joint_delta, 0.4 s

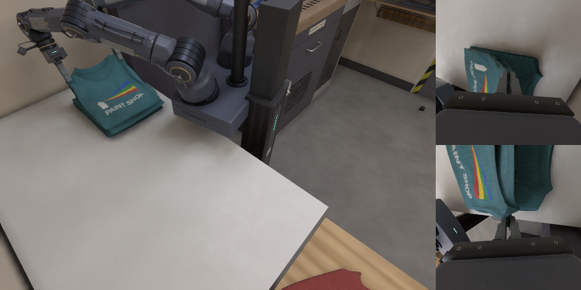R joints -25 80 11 33 -12 95 -43, 522 114 155, -40 9 -91, 89 -19 -41, 7. L joints 15 66 16 37 -40 101 -103, 577 347 154, -40 8 -91, 89 -19 -41, 6. Torso joints 571. Base. Camera -413 790 756, 34 -57 -75, -85 -52 0

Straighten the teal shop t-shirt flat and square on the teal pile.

R492470502516502509509499 L495470501516504513502501 B500500500
